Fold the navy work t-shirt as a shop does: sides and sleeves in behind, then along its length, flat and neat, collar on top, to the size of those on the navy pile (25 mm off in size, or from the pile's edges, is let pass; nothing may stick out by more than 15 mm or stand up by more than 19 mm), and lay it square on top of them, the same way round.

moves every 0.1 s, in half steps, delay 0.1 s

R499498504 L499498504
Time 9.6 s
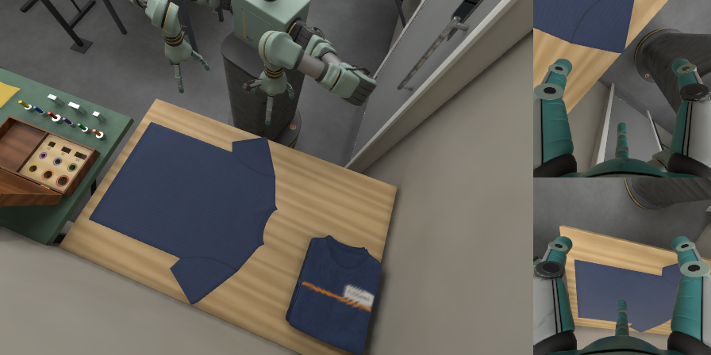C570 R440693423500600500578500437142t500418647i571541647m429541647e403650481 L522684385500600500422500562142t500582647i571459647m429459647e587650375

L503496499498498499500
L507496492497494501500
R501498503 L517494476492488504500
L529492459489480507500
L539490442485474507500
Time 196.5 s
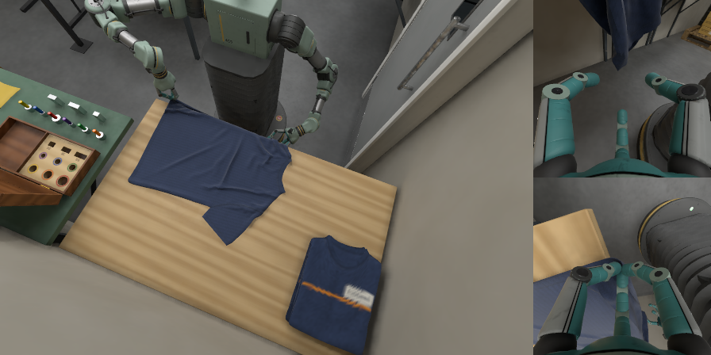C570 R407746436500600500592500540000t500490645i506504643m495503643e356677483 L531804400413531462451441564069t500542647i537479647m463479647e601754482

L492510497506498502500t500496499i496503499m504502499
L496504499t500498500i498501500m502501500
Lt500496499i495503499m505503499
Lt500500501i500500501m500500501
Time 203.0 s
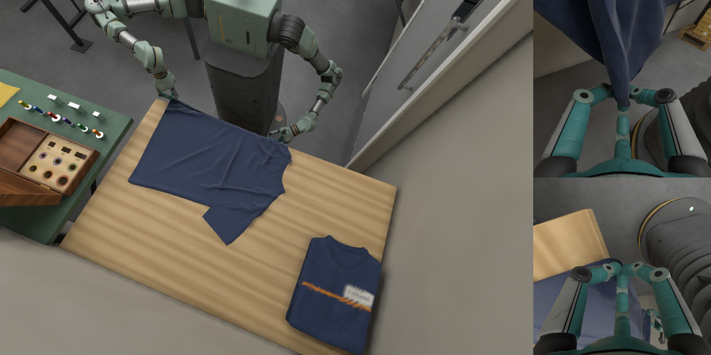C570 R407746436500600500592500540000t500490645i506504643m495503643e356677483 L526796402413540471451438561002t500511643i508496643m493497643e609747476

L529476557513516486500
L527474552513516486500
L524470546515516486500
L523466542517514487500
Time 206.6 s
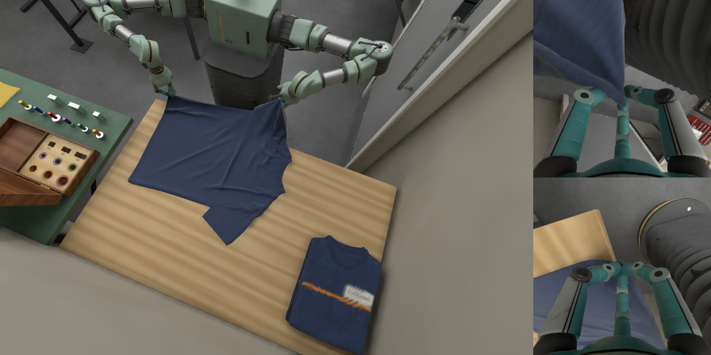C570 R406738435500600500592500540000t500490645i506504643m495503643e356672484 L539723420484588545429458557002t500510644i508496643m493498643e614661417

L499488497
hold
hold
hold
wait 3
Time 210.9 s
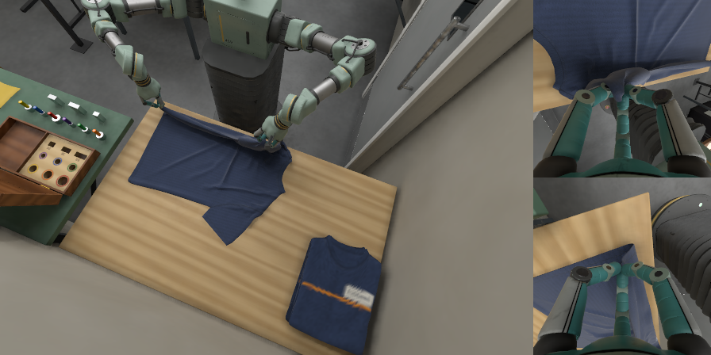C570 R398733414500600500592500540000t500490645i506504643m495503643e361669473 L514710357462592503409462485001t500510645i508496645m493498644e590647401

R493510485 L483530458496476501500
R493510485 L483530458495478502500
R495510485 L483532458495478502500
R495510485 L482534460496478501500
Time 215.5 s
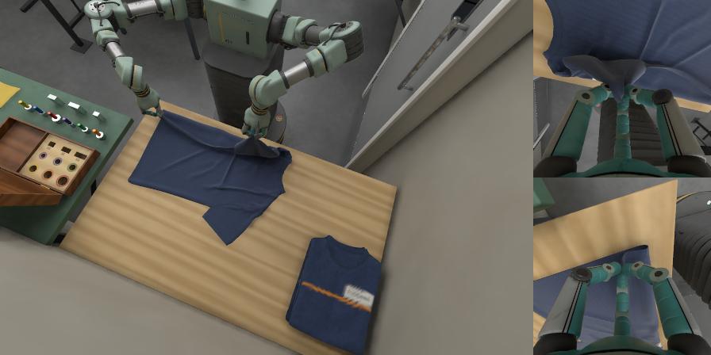C570 R397738407500600500592500540000t500490645i506504643m495503643e362672469 L505709369485599492412483455001t500510645i508496645m493498644e576632403

R503490510 L501488570508508490500
R504490508 L501490564507508492500e495494502
R504492506 L501492558507506492500e499506496
R502494505 L502494543e503512492
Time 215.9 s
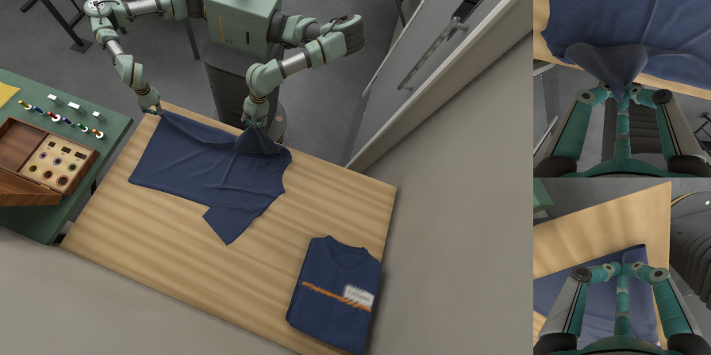C570 R397737409500600500592500540000t500490645i506504643m495503643e362671469 L505707381490599497409490459001t500510645i508496645m493498644e576630404

L502498530503502497500
R501494503
R501496503
hold
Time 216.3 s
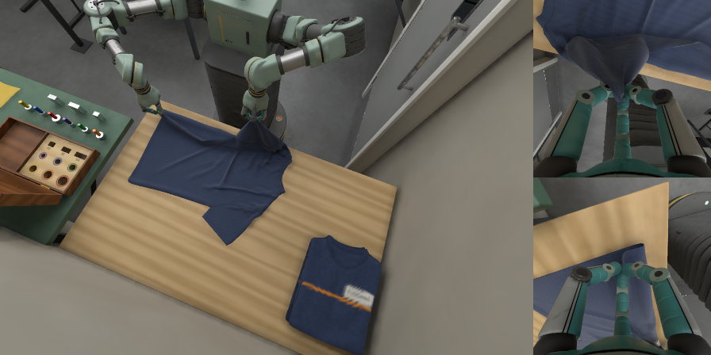C570 R397737409500600500592500540000t500490645i506504643m495503643e362671470 L506707385491600498409492460001t500510645i508496645m493498644e577630404

hold
hold
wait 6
R501496504 L505494504500502500500
R502492507 L509492505502502501500
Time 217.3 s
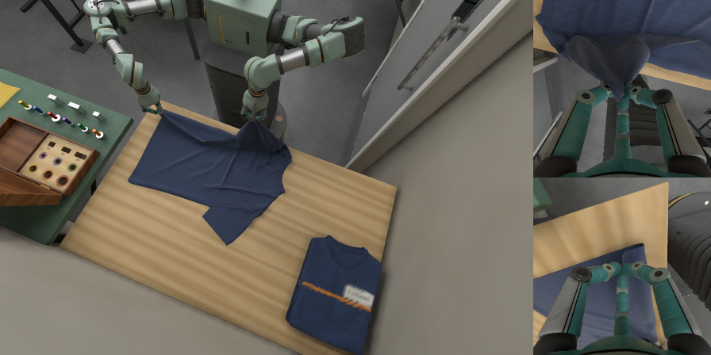C570 R397737409500600500592500540000t500490645i506504643m495503643e362671470 L506707385491600499409492460001t500510645i508496645m493498644e577630404

R504488514 L518486510506502502500
R506484519 L527482514508504503500
R509482524 L536478517509504503500
R509482529 L542478519511506504500
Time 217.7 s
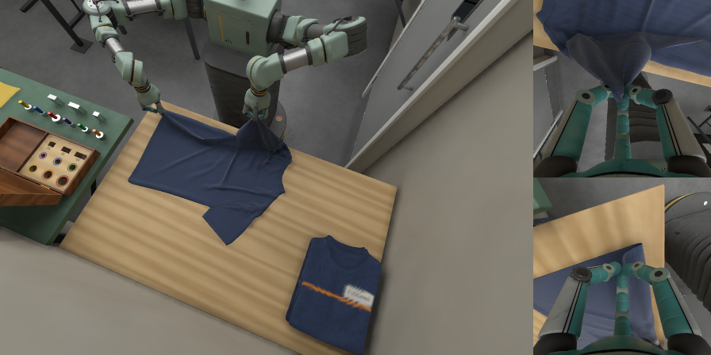C570 R398735411500600500592500540000t500490645i506504643m495503643e361670471 L509705386490599502408492461001t500510645i508496645m493498644e581631406

R508482530 L543480523513506505500
R508484530e494486517 L542484525513506505500
R510488531 L541490527514506503500
R510492533 L541494527515506501500
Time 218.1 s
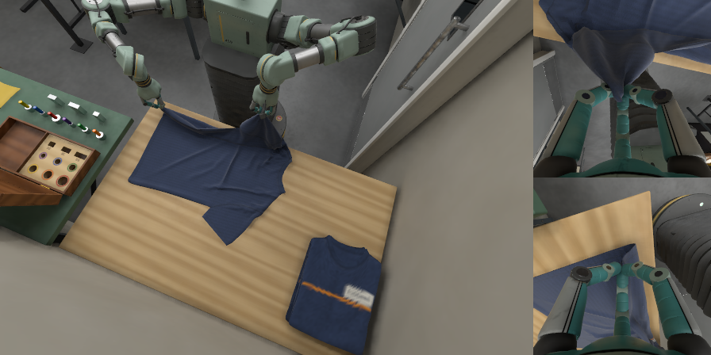C570 R399733415500600500592500540000t500490645i506504643m495503643e360668475 L515702390488599509407492464001t500510645i508496645m493498644e589633409

R509496535 L541498529515504499500
R507496534 L540502531515504499500
R508496532 L539506533518504498500
R510496533 L538508532518504498500
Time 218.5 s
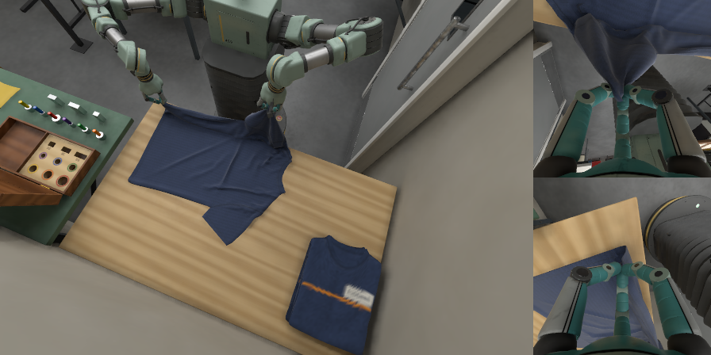C570 R401732421500600500592500540000t500490645i506504643m495503643e359668478 L522703395488598518406495465001t500510645i508496645m493498644e595636411

R510498533 L534510531516504497500
R507498530 L531510528513504498500e521522501
R505498523 L524508523509504499500
R505498517 L516506516507502498500
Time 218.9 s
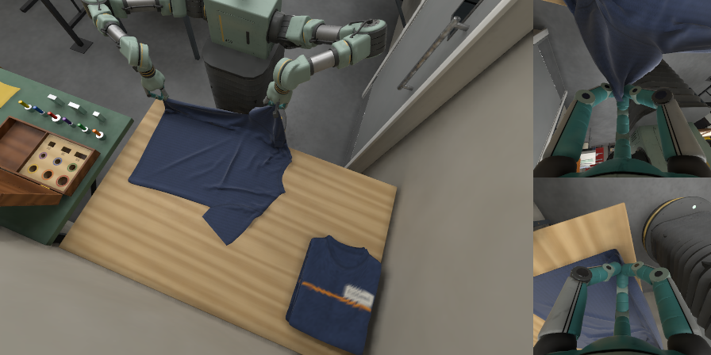C570 R402732426500600500592500540000t500490645i506504643m495503643e358668481 L528704399490596527405499467001t500510645i508496645m493498644e599640412

L509504510
hold
hold
hold
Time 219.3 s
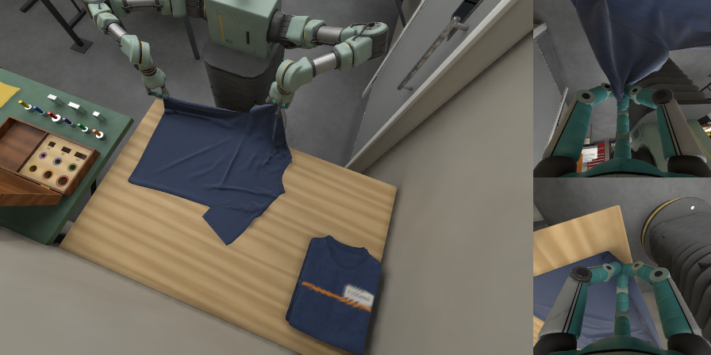C570 R402732427500600500592500540000t500490645i506504643m495503643e358668481 L530705401491595529405501468001t500510645i508496645m493498644e599640412

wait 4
R500496500 L498496499497500501500
R499496497 L496496494
R498496495 L493496485494498500500
R496496492 L489498477490496499500
R495496490 L484498467486494497500
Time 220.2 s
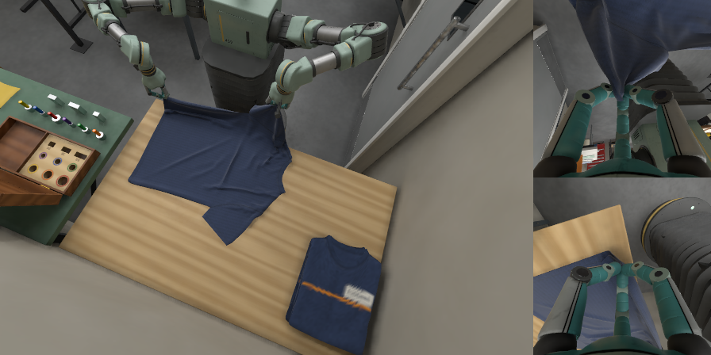C570 R402732426500600500592500540000t500490645i506504643m495503643e358668481 L529705399490596527405500468001t500510645i508496645m493498644e598639412

R495496485 L480498459482494498500
R495496483 L478496452480492497500
R494496481 L478496448477492498500
R494498481 L478498448477492498500
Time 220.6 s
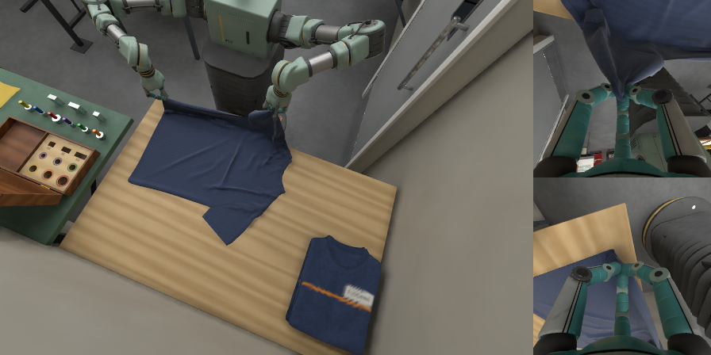C570 R401732424500600500592500540000t500490645i506504643m495503643e358668479 L526705392491598517407498464001t500510645i508496645m493498644e594636410

R493498483 L476498447477492498500
R493498483 L476498447479492499500e471494481
R493498483 L476500447483492500500
R492500480 L479506446486492504500
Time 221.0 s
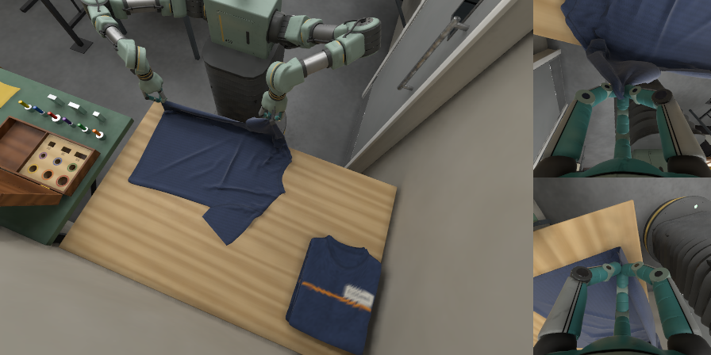C570 R400732420500600500592500540000t500490645i506504643m495503643e359668477 L521705381491600504409494460001t500510645i508496645m493498644e589635408

R494504481 L479514446488492504500
R492508480 L479520446489492507500
R494510481499500502500 L478524448491492507500
R492510480 L480528448491492507500
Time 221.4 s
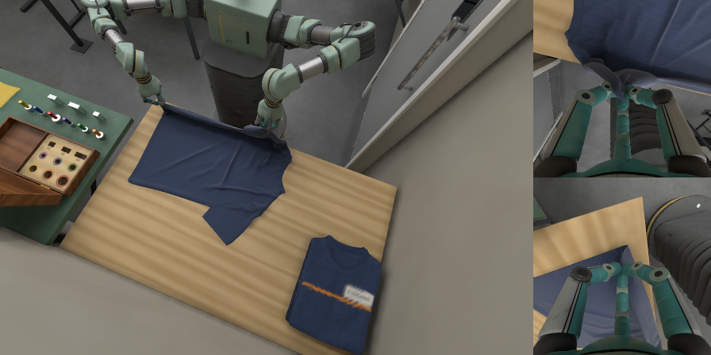C570 R398733416500600500592500540000t500490645i506504643m495503643e360668475 L517709371488599497411488456001t500510645i508496645m493498644e586636405

R494510481 L479530450491492507500
R494510481 L480530453490492505500
R493510483 L482530454492492506500
R493510483 L482532455492492506500
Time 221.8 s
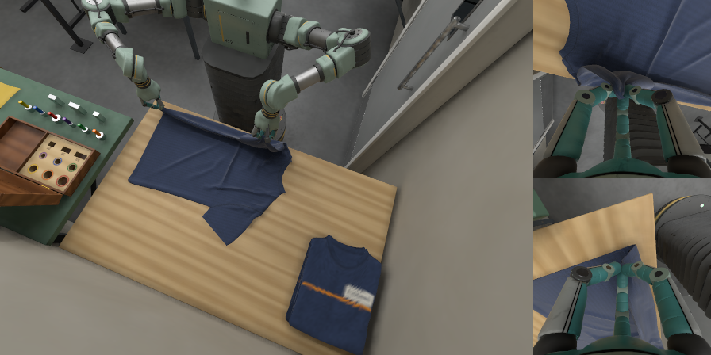C570 R398735413500600500592500540000t500490645i506504643m495503643e361669473 L514713364485599493413484453001t500510645i508496645m493498644e582639401

R493512483 L484536456493490508500e484534473
R495514483 L483538458493490508500e484536473
R495514483 L485542459493490508500
R495512485 L484542461491492507500
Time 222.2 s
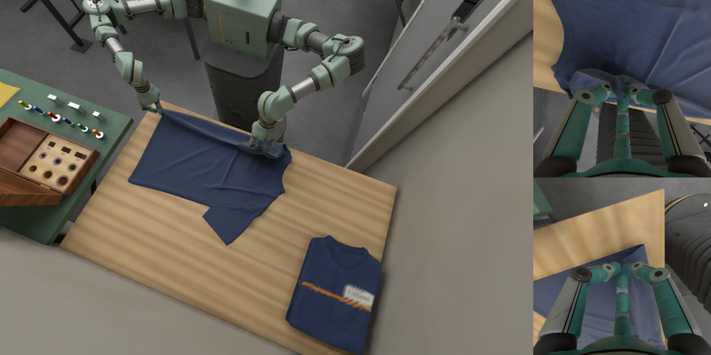C570 R396738410500600500592500540000t500490645i506504643m495503643e362671471 L511720356482598488417479449001t500510645i508496645m493498644e580644397

R495512485 L485544463492492506500
R494514487 L487544466494490506500
R496514488 L488544468495490507500
R498514489 L489546471495492507500
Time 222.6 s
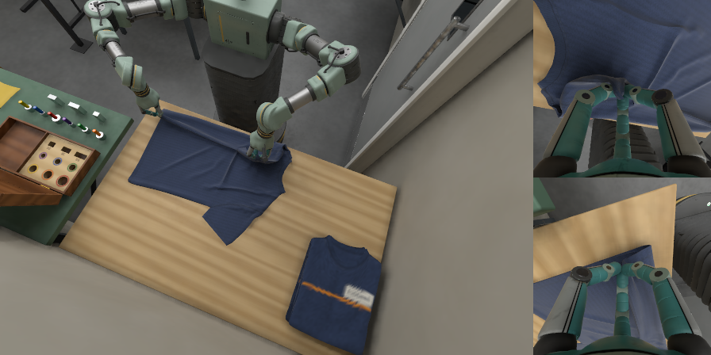C570 R395741407500600500592500540000t500490645i506504643m495503643e362672469 L508729348479596483421473445001t500510645i508496645m493498644e577649393

R498514489 L490546475495494507500
R497514490 L491546478495494507500
R497514490 L492544480497494508500
R498512493 L495538483497494508500
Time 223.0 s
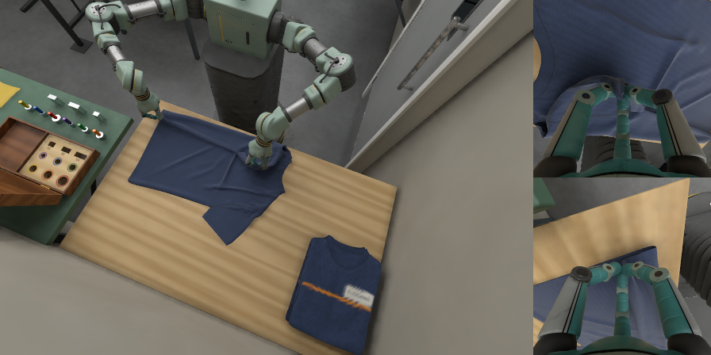C570 R395743405500600500592500540000t500490645i506504643m495503643e363674467 L506736344476595481423469443001t500510645i508496645m493498644e576654391

R499510496 L496532488498494506500
R499506497 L499522491497496503500
L499514496e496518492
R500500500 L498506499497500501500
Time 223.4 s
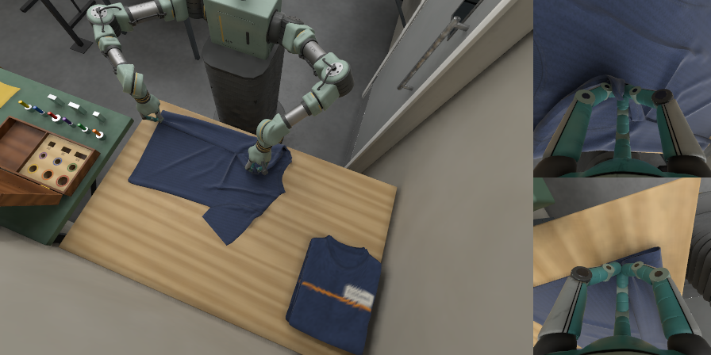C570 R394745404500600500592500540000t500490645i506504643m495503643e363675466 L505742342474594479426467442001t500510645i508496645m493498644e575657389

hold
hold
hold
L497496501
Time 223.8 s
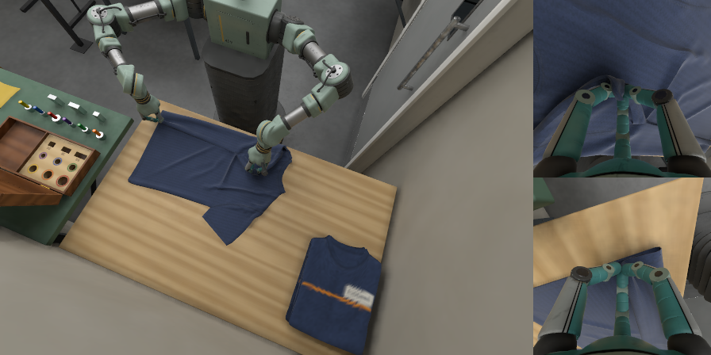C570 R394745404500600500592500540000t500490645i506504643m495503643e363675466 L505742341474594478426466442001t500510645i508496645m493498644e575658389

R499498502 L496498499499500502500
R499500502 L491498497
R500502500 L487500495499500504500
R500504500 L481500493497500503500
R500504500 L479502493497498503500
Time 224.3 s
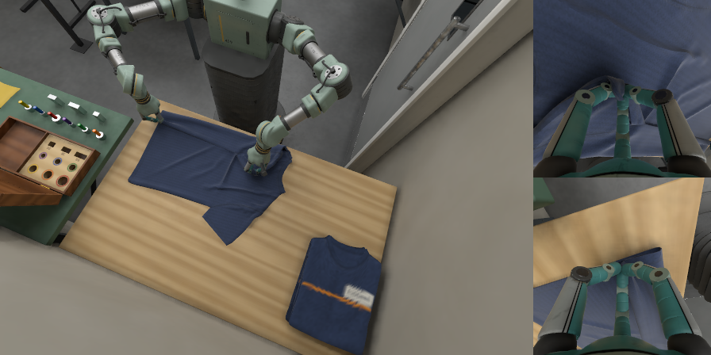C570 R394746404500600500592500540000t500490645i506504643m495503643e363675466 L503742341472594478427465442001t500510645i508496645m493498644e574659388

R498504499 L479504493497500503500
R499506497 L479508493e472502490
L482510496e469496491
R501504498 L484512497e467496491
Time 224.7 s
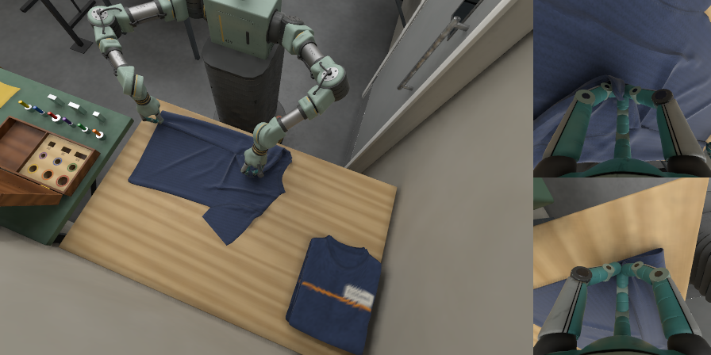C570 R394747403500600500592500540000t500490645i506504643m495503643e363676466 L500744339471593477427463442001t500510645i508496645m493498644e570659387

R500502500 L490510499e475496493
L494506500e481502493
L497504501
hold
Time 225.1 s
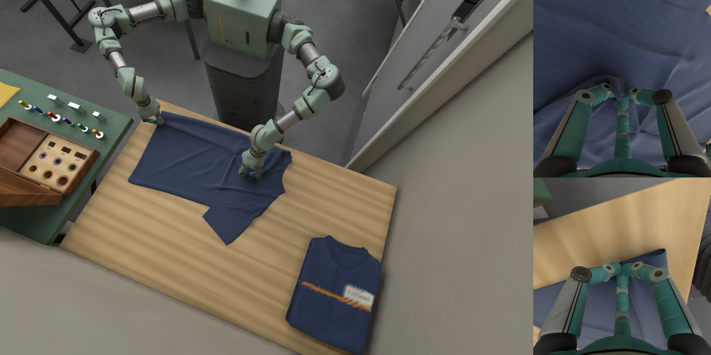C570 R394748403500600500592500540000t500490645i506504643m495504643e364676465 L498746338471593477427463442001t500510645i508496645m494498644e568658386

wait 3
Ri494496497m506496496
Rt500502499i499499499m501499499
R499496502t500489501i512506502m488506502
R499494502t500493501i509505503m490505503
Rt500484501i517509503m483509503
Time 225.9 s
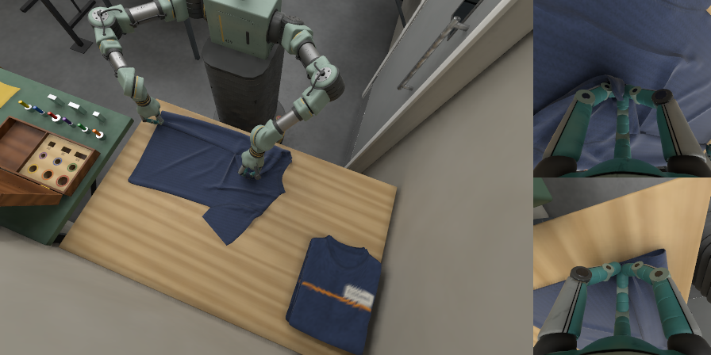C570 R394747403500600500592500540008t500485645i510506644m491506644e364676465 L498746338471593477427463442001t500510645i508496645m494498644e568658386

R501494503t500495501i507504502m493504502
R502492501t500489501i511506501m489506501
R502488501t500497500i504502500m496503500
R502480501t500489500i510506500m490506500
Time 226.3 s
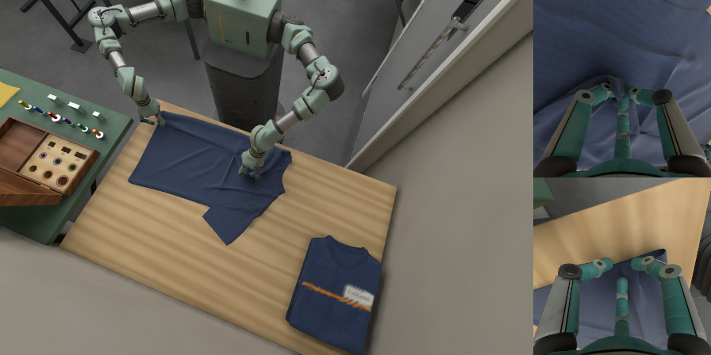C570 R394747403500600500592500540037t500473647i523513646m477513647e364676465 L498746338471593477427463442001t500510645i508496645m494498644e568658386

R502472501t500497500i503502500m497502500
R501462498t500490500i509505500m491505500
R501456498t500497500i503502500m497502500
R501456496t500489500i510506500m490506500
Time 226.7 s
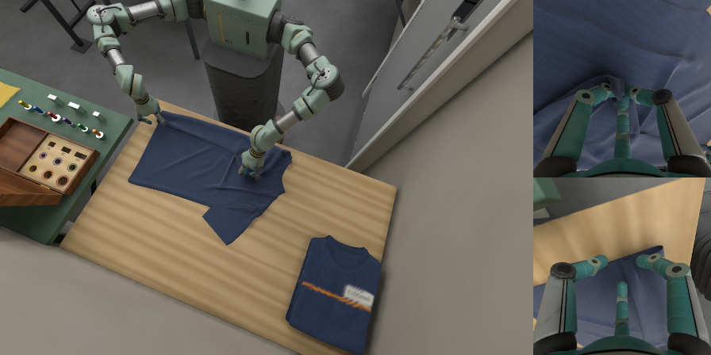C570 R394742402500600500592500540051t500466647i529517646m471517647e364673466 L498746338471593477427463442001t500510645i508496645m494498644e568658386

R501462498t500497500i503502500m497502500
R501470498t500490500i509505500m491505500
R502480501t500485500i514508500m486508500
R502486501t500485500
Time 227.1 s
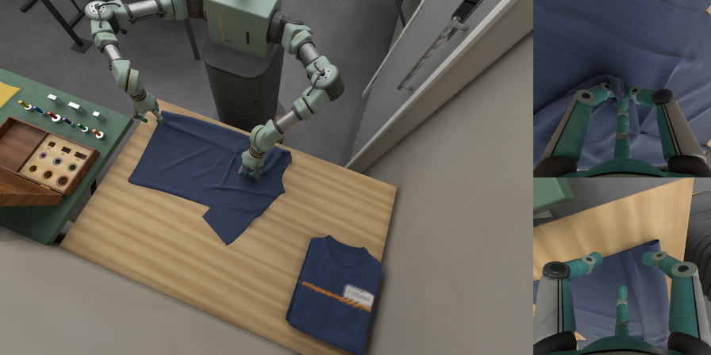C570 R394737401500600500592500540068t500457647i536521647m464521647e364670465 L498746338471593477427463442001t500510645i508496645m493498644e568658386

R501492503
hold
hold
hold
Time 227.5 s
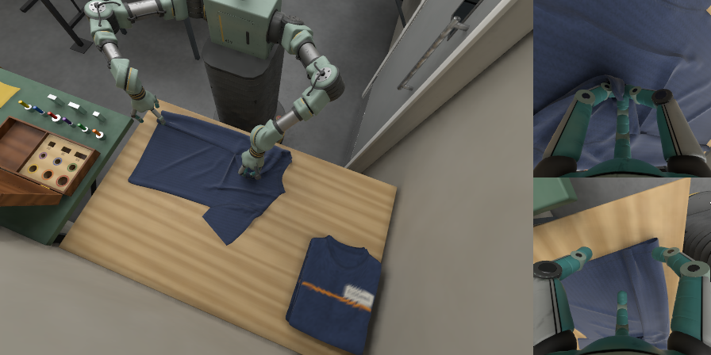C570 R394736401500600500592500540094t500445647i548528646m452528647e364670465 L498746338471593477427463442001t500510645i508496645m493498644e568658386

R501498503498502499500
R502498501496504501500
R504498499491508501500
R505500498489512502500
R506500496484516503500
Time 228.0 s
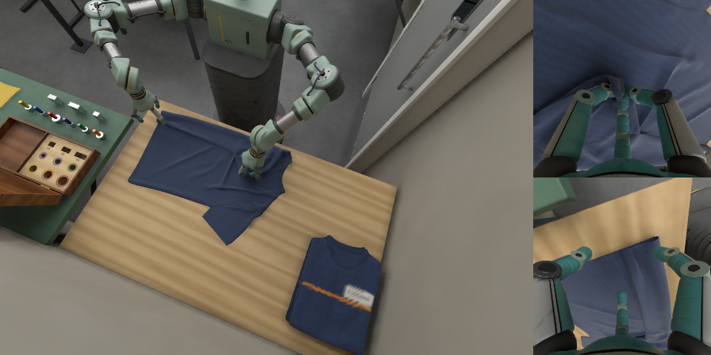C570 R394736401499600496593502536094t500445647i548528646m452528647e364670467 L498746338471593477427463442001t500510645i508496645m493498644e568658386

R506502494482518504500
R505504493479520505500
R505508493479520505500
R503510492479522505500
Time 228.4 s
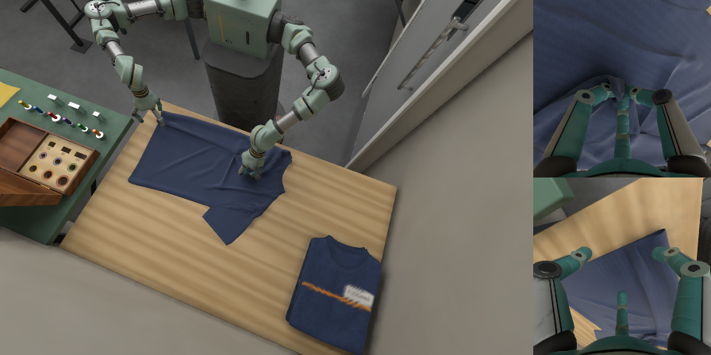C570 R395737399495599486596508525094t500445647i548528646m452528647e362672469 L498746338471593477427463442001t500510645i508496645m493498644e568658386

R503512491482520504500
R500520489484516503500
R499528491489512502500
R498528493
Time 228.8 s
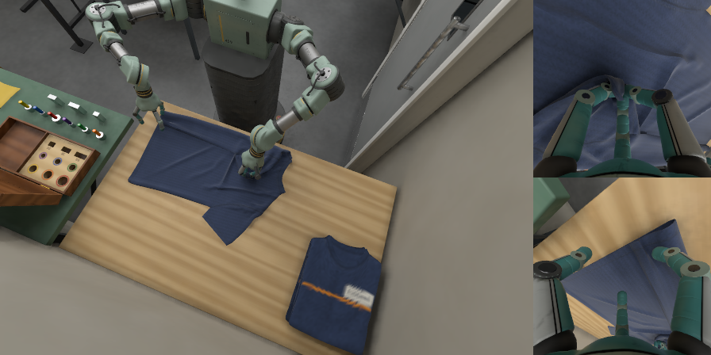C570 R395741397491597476598513514094t500445647i548528646m452528647e361676469 L498746338471593477427463442001t500510645i508496645m493498644e568658386

R498524495
R498516495
R498506495
R497500490
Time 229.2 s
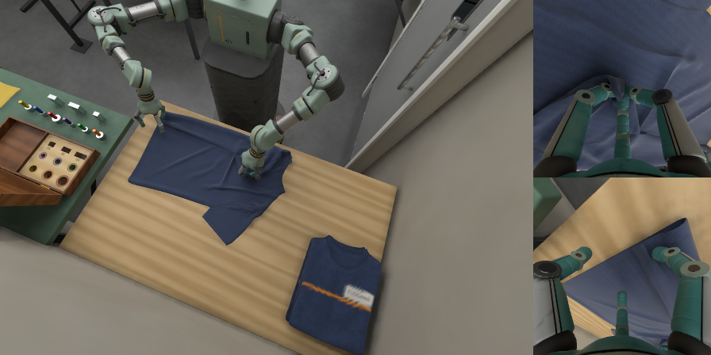C570 R394744396490597476598513513094t500445647i548528646m452528647e362678469 L498746338471593477427463442001t500510645i508496645m493498644e568658386

R495498483
R491498478e511496481 L501494503t500497498i494503496m505502497
R490498475 L499492502t500502500i501499499m498497500
R490496473 L500490500t500515502i513492502m486490502
